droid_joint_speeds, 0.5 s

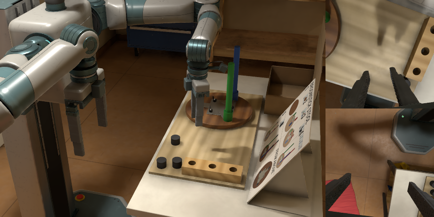R joints 99 81 -66 140 -63 109 -115, 331 -390 330, 0 0 -100, 2 100 0, 128. L joints 91 24 -96 113 89 -85 -65, 518 52 150, 0 0 -100, 45 -89 0, 46. Torso joints 661. Base. Camera 776 -1236 944, -25 83 -50, 96 27 -2

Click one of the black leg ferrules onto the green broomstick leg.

[0.00, 0.00, 0.00, 0.01, 0.00, 0.00, 0.01, 0.00, -0.19, -0.41, -0.14, -0.15, -0.23, 0.12, -0.18, 0.61, 0.003, 0.000, 0.000, 0.000]
